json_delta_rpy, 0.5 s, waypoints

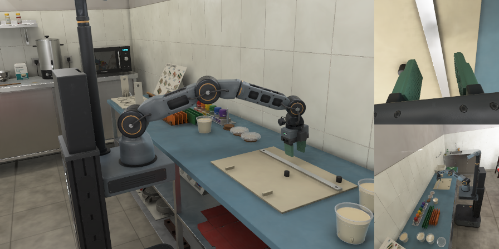R 627 -294 885, 9 0 -100, 100 -1 9, 49. Base. Camera -277 -1202 1390, 41 86 -30, 90 -44 -4

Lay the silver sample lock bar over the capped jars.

{"arm": {"position": {"x": -0.1, "y": -0.4, "z": -17.2}, "grip": 0.43}}
